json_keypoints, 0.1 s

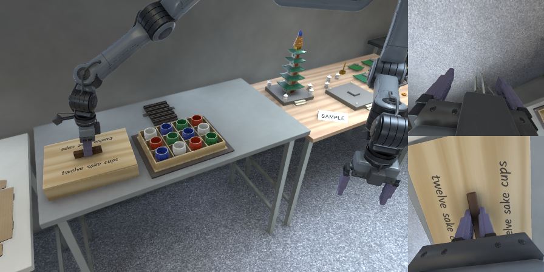R 414 -687 78, 11 -13 -99, -75 -66 0, 17. L 414 207 168, 0 0 -100, 0 -100 0, 94. Base. Camera 1051 -21 770, -75 -26 -61, -32 95 0
{"right": {"points": [400.7, -670.9, 195.9, 428.0, -674.4, 77.7, 400.1, -698.9, 77.8]}, "left": {"points": [414.3, 206.7, 288.1, 414.3, 149.7, 168.1, 414.3, 263.7, 168.1]}, "base": [0.0, 0.0, 0.000]}

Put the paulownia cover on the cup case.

{"right": {"points": [400.7, -670.8, 198.4, 421.8, -679.9, 80.2, 406.5, -693.3, 80.2]}, "base": [0.0, 0.1, 0.000]}
